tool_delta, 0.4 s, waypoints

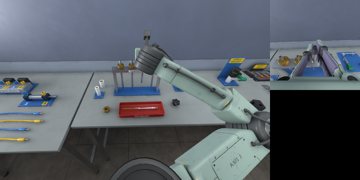R 46 233 513, 3 34 94, 100 0 -3, 10. Camera 510, 0 69 72, 100 0 0

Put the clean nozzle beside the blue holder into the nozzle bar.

R460498515500500500490
